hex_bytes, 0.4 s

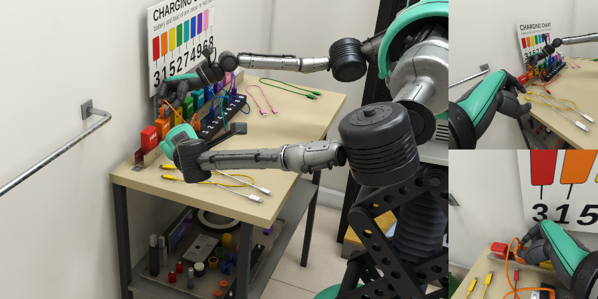R -141 636 1305, -38 72 -58, -88 -9 46, 1, tips 15 36 124, 16 59 126, 7 45 63, -10 43 55, -22 42 50. L -40 582 992, 20 78 59, 53 42 -73, 14, tips 15 -26 124, 15 -67 126, 6 -44 74, -10 -40 66, -21 -39 60. Base. Camera 744, 2 50 87, 100 -4 0

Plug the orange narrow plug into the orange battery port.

7BC8008398488107A7FED7FC82E7F78087C67E9800800800800800800800800800800800800800800800D9C800800800800800800800800800800800800800800800800800800
